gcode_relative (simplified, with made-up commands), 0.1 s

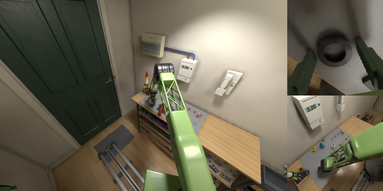R 943 270 19, 0 0 -100, 48 -88 0, 69. Base. Camera 24 210 931, 76 14 -63, 18 -98 0

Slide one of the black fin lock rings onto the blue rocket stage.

G91 G1 X0.0 Y0.0 Z-0.3 A0.0 B0.0 C0.0 S29.3
